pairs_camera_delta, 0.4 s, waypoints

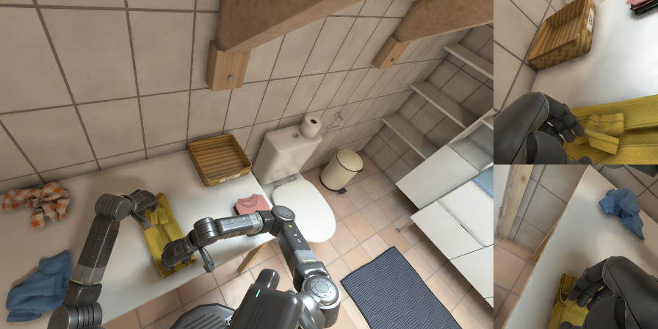R -251 362 888, -16 59 79, -92 21 -34, 26, tips 15 26 124, 21 67 125, 4 67 125, -12 68 122, -28 69 110. L -374 180 918, -25 59 77, -46 62 -63, 25, tips 15 -27 124, 21 -67 125, 4 -67 125, -13 -68 122, -28 -70 109. Base. Camera 994, 23 -60 -76

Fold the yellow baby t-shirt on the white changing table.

R: position x=+19 y=-20 z=-23 rotation rx=-3.3 ry=+1.2 rz=+7.8 grip=+1 thumb thumb_x=+0 thumb_y=+0 thumb_z=+0 middle middle_x=+0 middle_y=+0 middle_z=+0 ring ring_x=+0 ring_y=+1 ring_z=+0 little little_x=+0 little_y=+0 little_z=+0 | L: position x=-12 y=+21 z=-27 rotation rx=+1.7 ry=-0.1 rz=-3.4 grip=+1 thumb thumb_x=+0 thumb_y=+0 thumb_z=+0 index index_x=+0 index_y=+0 index_z=+0 middle middle_x=+0 middle_y=+1 middle_z=+0 ring ring_x=+0 ring_y=+1 ring_z=+0 little little_x=+0 little_y=+0 little_z=+0 | base forward=+0 left=+0 turn_left=+0.0
